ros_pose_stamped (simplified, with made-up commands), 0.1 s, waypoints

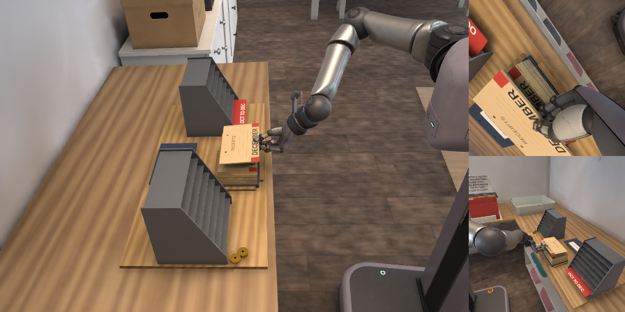R 529 -123 866, 99 13 -12, -11 -3 -99, 0, tips 13 33 104, 20 45 105, 6 44 105, -8 32 49. Base. Camera 419 772 1561, 15 -76 -64, -99 -15 -6
pose: {position: {x: 0.5293, y: -0.1234, z: 0.8659}, orientation: {x: -0.564, y: 0.490, z: -0.442, w: 0.496}}
gripper: {position: 0.0000}
thumb: {thumb_x: 0.0127, thumb_y: 0.0332, thumb_z: 0.1042}
index: {index_x: 0.0199, index_y: 0.0446, index_z: 0.1048}
middle: {middle_x: 0.0061, middle_y: 0.0444, middle_z: 0.1046}
ring: {ring_x: -0.0082, ring_y: 0.0318, ring_z: 0.0490}
base: {forward: 0.0000, left: 0.0000, turn_left: 0.000}

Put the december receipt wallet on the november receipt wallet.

pose: {position: {x: 0.5363, y: -0.1220, z: 0.8597}, orientation: {x: -0.564, y: 0.490, z: -0.442, w: 0.496}}
thumb: {thumb_x: 0.0152, thumb_y: 0.0555, thumb_z: 0.0941}
index: {index_x: 0.0177, index_y: 0.0362, index_z: 0.1010}
middle: {middle_x: 0.0047, middle_y: 0.0361, middle_z: 0.1007}
ring: {ring_x: -0.0082, ring_y: 0.0323, ring_z: 0.0487}
base: {forward: 0.0000, left: 0.0003, turn_left: 0.000}
